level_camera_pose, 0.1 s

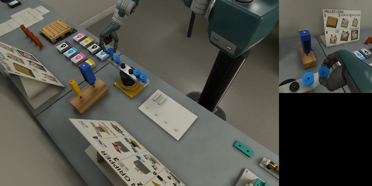R -183 584 672, 5 88 -48, -100 0 -10, 22, tips 15 27 124, 24 64 125, 6 65 125, -10 43 56, -22 42 51. Base. Camera 765, -5 82 57, 100 6 0
R454646418505588452400500490022t500500500i500500500m500500500r500500500l500500500 B500500500

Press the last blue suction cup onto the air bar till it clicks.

R455647417504588452400499490008t503529490i497485495m499485494r500499501
